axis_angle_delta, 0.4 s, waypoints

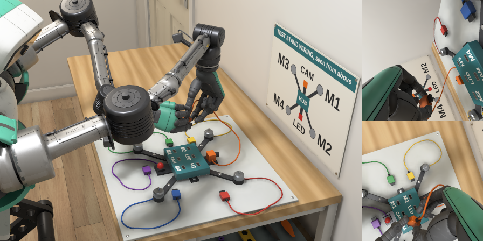R 560 22 152, -55 -31 -77, 66 40 -63, 24, tips 15 28 124, 24 67 125, 6 67 125, -10 40 65, -21 39 59. L 536 14 139, 78 45 -43, -50 87 1, 8, tips 15 -30 124, 15 -61 126, 7 -45 62, -10 -43 56, -22 -42 51. Base. Camera 211 -981 779, 26 82 -52, 95 -31 0

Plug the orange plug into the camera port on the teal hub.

right position: -1.5 1.1 -1.0; rotation: 0.38 0.92 0.03 2.8; gripper: 0.5; thumb: 0.1 0.7 -0.2; index: 0.0 -0.4 0.0; middle: 0.0 -0.5 -0.1; ring: 0.0 0.0 -0.1; little: 0.0 0.1 -0.2
left position: 0.0 0.0 0.1; gripper: 0.0; thumb: 0.1 -0.9 -0.2; index: 0.1 1.0 -0.3; middle: 0.0 0.0 0.0; ring: 0.0 0.1 0.0; little: 0.0 0.0 0.0
base: 0.0 0.0 0.0
